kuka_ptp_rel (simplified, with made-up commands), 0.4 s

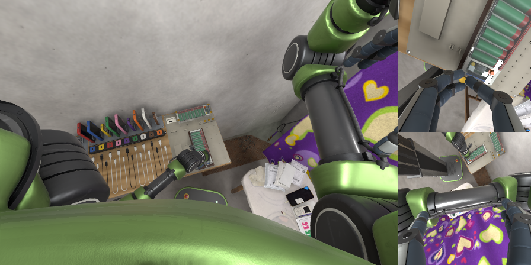R joints -3 76 129 -2 114 2, 271 -206 1622, 0 0 -100, 100 0 0, 126, tips 0 -75 146, 12 74 147, -12 74 147. L joints -38 -24 108 6 -45 170, 303 36 917, 0 0 -100, 70 -71 -1, 0, tips 0 10 145, 12 -9 146, -12 -5 145. Torso joints 832. Base. Head 10 66. Camera 92 10 1814, 40 7 -91, 17 -99 0

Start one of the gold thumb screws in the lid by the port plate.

; hold
